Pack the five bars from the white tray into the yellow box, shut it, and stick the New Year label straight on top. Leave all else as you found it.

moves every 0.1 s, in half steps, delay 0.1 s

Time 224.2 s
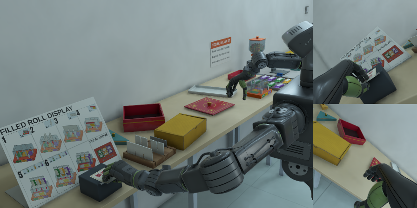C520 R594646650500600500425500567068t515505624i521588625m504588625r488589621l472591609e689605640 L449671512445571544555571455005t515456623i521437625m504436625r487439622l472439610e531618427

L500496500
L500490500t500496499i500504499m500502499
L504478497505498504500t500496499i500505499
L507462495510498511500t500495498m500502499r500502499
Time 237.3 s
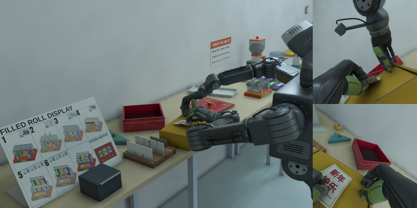C520 R531669650484598489414491550011t515534625i521561626m504560625r488561622l472563609e636609646 L535664625439563548552578464000t512453623i521445623m503441623r488447620l473442610e531644530

hold
hold
L501496498
hold
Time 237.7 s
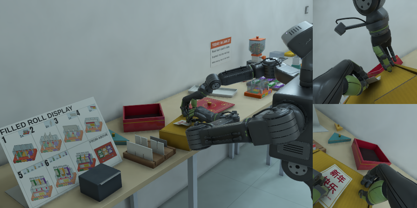C520 R531669650483598489414491550012t515533624i521561626m504560625r488561622l472563609e636609646 L535664625439563548552577464000t513453623i521445623m503441623r488447620l473442610e530643530

Rm499504502 Lt507478489m501508496
L501498498501498498500
Rt500498500 L503498499504494497500
L503498499509490495500
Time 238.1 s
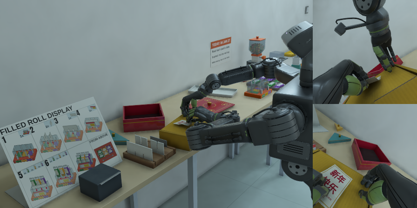C520 R531669650483598489414491550012t514533624i521561626m504560625r488561622l472563609e636609646 L535664625439563548553577465000t513453623i521445623m504441623r488447620l473442610e531643530

L504498502512488494500
L504498502512486494500
L504498502510486494500t508478489e525522512
Rm500505502 L503500499507490495500
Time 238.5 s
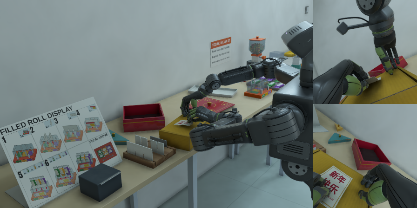C520 R531669650483598489414491550013t515532624i521561626m504560625r488561622l472563609e636609646 L536664625438562547559577476000t513453623i521445623m504441623r488447620l473442610e534646533

Rt501500500 L503498499506494496500e517520502
hold
Rm500504502
hold
